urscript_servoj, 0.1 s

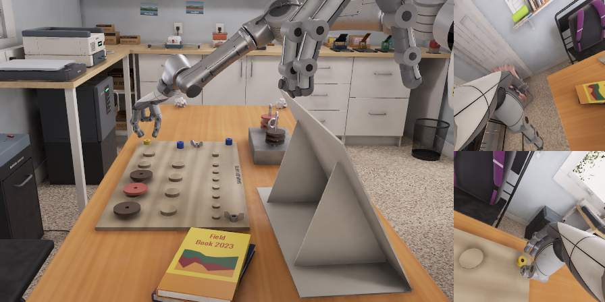R joints 69 65 -109 54 84 -23 53, 738 -676 46, 0 0 -100, 87 -50 0, 29, tips 15 28 134, 25 73 135, 7 73 135, -11 43 72. L joints 62 65 -31 120 66 -98 57, 639 284 388, 0 0 -100, -100 0 0, 104, tips 9 10 133, 25 -112 135, 6 -113 135, -11 -113 131. Torso joints 652. Base. Camera 864 626 453, -27 -90 -34, -96 28 2
servoj([1.1999, 1.1371, -1.9019, 0.9472, 1.4726, -0.4006, 0.9181]) # right
rq_move(184) # right
set_thumb([0.015, 0.028, 0.134]) # right
set_index([0.025, 0.073, 0.135]) # right
set_middle([0.007, 0.073, 0.135]) # right
set_ring([-0.011, 0.043, 0.072]) # right
servoj([1.0820, 1.1315, -0.5361, 2.0921, 1.1434, -1.7121, 0.9989]) # left
rq_move(0) # left
set_thumb([0.009, 0.010, 0.133]) # left
set_index([0.025, -0.112, 0.135]) # left
set_middle([0.006, -0.113, 0.135]) # left
set_ring([-0.011, -0.113, 0.131]) # left
set_torso([0.652])
set_base([0.000, 0.000, 0.0000])

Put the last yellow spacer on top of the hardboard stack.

servoj([1.1756, 1.1066, -1.8930, 0.9064, 1.4787, -0.3893, 0.9103]) # right
set_thumb([0.015, 0.029, 0.134]) # right
servoj([1.0818, 1.1324, -0.5351, 2.0937, 1.1443, -1.7126, 0.9998]) # left
set_base([0.000, 0.000, -0.0002])
